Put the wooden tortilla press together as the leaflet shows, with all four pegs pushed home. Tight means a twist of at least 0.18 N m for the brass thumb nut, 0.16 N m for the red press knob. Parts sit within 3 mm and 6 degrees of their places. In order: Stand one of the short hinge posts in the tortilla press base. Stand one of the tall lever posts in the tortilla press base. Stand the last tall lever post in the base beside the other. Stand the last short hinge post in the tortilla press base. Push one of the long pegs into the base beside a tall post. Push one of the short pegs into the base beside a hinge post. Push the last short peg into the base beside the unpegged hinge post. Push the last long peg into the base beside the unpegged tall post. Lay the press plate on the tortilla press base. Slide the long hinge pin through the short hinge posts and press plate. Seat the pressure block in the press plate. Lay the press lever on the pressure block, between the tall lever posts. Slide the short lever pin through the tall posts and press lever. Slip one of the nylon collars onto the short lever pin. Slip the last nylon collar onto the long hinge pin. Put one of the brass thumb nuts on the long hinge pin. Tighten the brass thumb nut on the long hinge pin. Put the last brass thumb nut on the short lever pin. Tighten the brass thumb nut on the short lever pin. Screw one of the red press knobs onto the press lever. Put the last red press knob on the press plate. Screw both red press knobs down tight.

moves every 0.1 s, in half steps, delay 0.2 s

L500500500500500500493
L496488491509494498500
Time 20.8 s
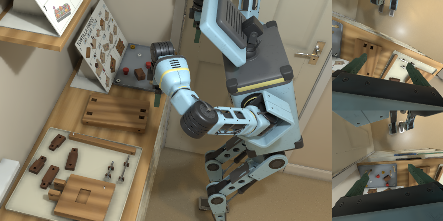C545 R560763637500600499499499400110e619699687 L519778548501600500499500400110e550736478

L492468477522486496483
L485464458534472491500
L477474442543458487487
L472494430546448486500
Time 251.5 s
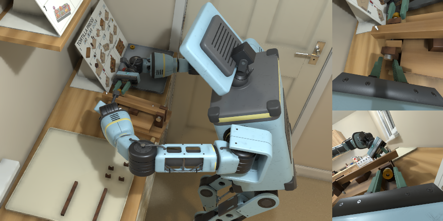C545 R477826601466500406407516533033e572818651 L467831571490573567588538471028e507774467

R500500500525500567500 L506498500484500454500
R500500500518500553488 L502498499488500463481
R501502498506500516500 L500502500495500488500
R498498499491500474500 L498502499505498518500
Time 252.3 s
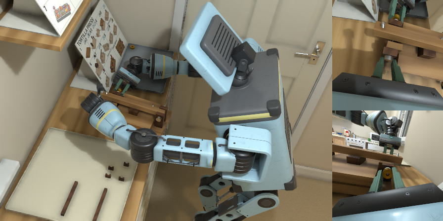C545 R477826601467500406411466531026e572820649 L468831571517579559595504469021e508776479

R500502500469502410500 L494502498518500561500
R500500500475500426500 L494502498516502552500
R498500501485500456510 L496502499510502532510
R497500503499500498507 L501504498499502502508
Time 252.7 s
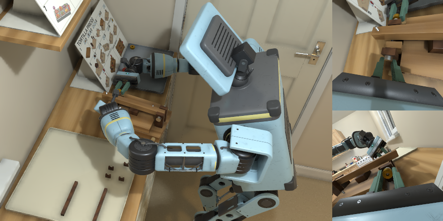C545 R477826601466500406411533532026e572817651 L467830571482569570583549473021e507771465

R499500502512500532500 L502506499490502476500
R500502500522500562500 L503506497483500456500
R500500500530500585500 L505504497480500440500
R500500500531500588500e501510490 L506500500480500438500
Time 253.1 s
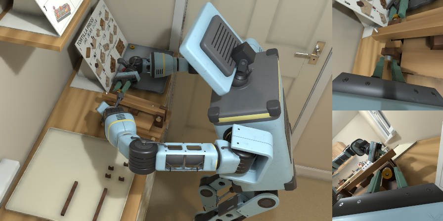C545 R477826601466500406414540531036e572817651 L467830571480567572580553473025e507769464

R500500500527498580500 L506500502481500443500
R500498500525498574500 L504498499483500449500
R501502498522500560500 L504500499485500456500
R500500500512500537488 L502500499491500474481
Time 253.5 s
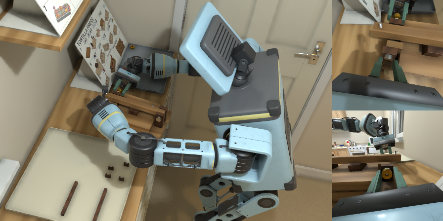C545 R477826601466500406409474532033e572819649 L467831571512579561595509469029e507774477

R500500500497500495500 L500502500501500504500
R500500500485500458500 L496502499510500530500
R501500498479500436500 L494500498514500546500
R500500500475500426500 L494500498516500552500
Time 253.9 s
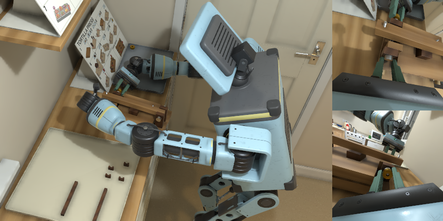C545 R477826601466500406418450529026e572821648 L468831571526578556594491468021e509776487

R500500500472502417500 L494500498519500559500
R500500500468502408500 L492500500519500564500
R499500502471500419500 L494500498519500557500
R499502502478500438500 L496498499516500546500e501448488
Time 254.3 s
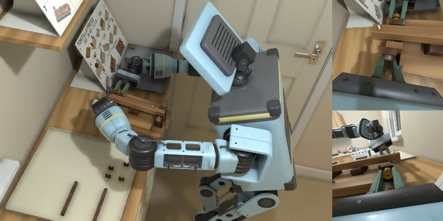C545 R477826601467500406406497533026e572818650 L467831571500576564592525470020e507773469

R500500500510500524500 L502502501493500481500e499512510
hold
hold
hold
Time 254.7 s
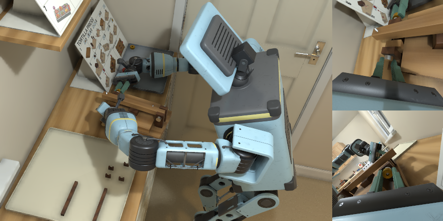C545 R477826601467500406412535531025e572817651 L466830571477567571580555475021e507768465

hold
R500500500504500516510 L502500501500502500500
R498500499511500534508
R499502498518500553500
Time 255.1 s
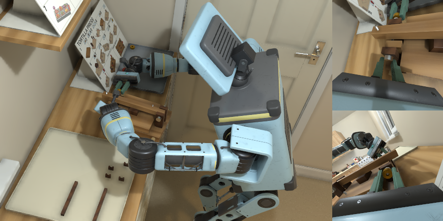C545 R477826601467501406409528532025e572818651 L466831571485571569585545473021e507771466

R500500500523500567500
R500500500525500574500
R500500500523500571500
R500500500519500557500
